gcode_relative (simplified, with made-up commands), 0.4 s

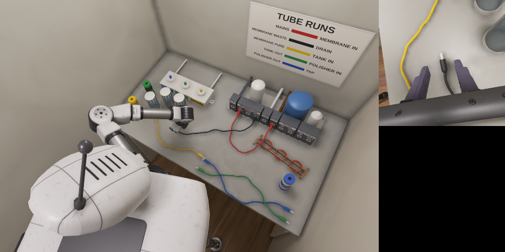R 644 84 890, 16 46 -88, 94 -35 -1, 44. Base. Camera 105 -271 1993, 43 22 -87, 20 -97 -15

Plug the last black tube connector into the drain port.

G91 G1 X1.5 Y4.1 Z-24.5 A0.0 B0.0 C0.0 S28.4
